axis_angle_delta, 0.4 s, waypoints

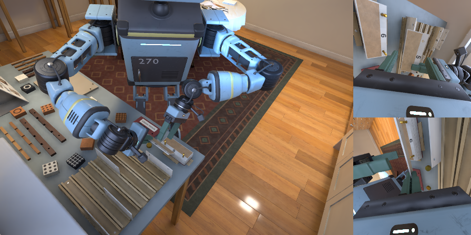R 482 -63 118, -52 53 -67, 47 -48 -74, 2. L 488 2 137, 45 -47 -76, 53 -55 65, 73. Base. Camera 993 -70 767, -69 14 -71, 12 99 8

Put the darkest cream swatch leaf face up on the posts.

right position: 0.3 0.9 0.0; rotation: 0.76 0.65 0.03 2.3; gripper: 0.0
left position: -0.1 0.0 0.1; rotation: -0.97 -0.19 0.16 0.2
base: 0.0 0.0 0.0
